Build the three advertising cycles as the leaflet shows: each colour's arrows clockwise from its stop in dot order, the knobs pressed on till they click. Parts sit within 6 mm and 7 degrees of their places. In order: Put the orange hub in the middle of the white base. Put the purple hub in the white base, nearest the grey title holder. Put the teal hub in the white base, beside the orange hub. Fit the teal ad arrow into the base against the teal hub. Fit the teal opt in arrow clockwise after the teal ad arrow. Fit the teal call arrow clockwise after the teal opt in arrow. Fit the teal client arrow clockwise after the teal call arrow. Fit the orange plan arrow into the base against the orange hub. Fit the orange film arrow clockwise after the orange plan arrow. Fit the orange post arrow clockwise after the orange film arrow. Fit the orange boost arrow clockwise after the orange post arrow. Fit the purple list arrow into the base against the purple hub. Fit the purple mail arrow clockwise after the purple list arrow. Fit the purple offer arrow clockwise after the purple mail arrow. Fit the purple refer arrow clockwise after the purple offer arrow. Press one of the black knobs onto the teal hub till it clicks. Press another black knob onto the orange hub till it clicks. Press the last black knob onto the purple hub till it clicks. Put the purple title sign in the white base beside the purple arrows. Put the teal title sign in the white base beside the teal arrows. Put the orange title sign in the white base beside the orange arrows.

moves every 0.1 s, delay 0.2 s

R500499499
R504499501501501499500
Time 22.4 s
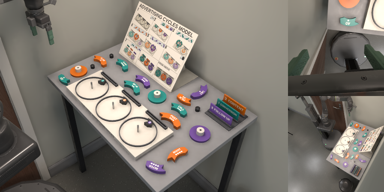C543 R387701563500600500578500437110e357605484

R510499505502502499500
R520498511504503497500
R531497517505505495500
R539496521506507494500
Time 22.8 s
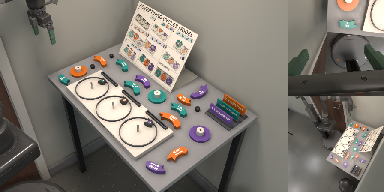C543 R389701565501600502577500436110e357606485

R543496523507508493500
R543496523508508493500
R541496523507508493500
R534496519506507493500
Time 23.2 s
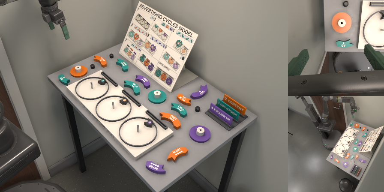C543 R406700574511599510570500428110e361608490

R523497512504504495500
R512497506503502497500
hold
hold
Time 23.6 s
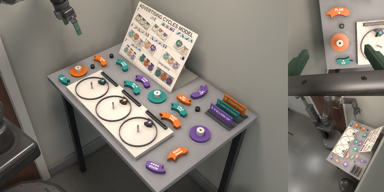C543 R419698582519597516564500423110e365610496

hold
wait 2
R499499498
hold
R500499498
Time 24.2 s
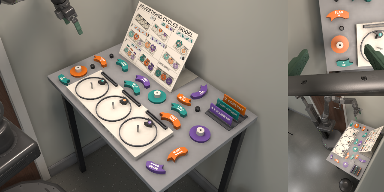C543 R419698582520597517563500423110e365610496

hold
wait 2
B504495498
B510486494
B517476489
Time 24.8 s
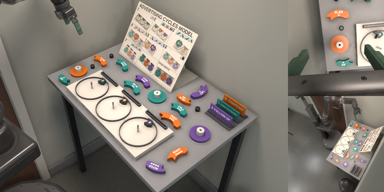C543 R419698582520597517563500423110e365610496

R503500498 B523467485
B529460482
B533454479
B536449477
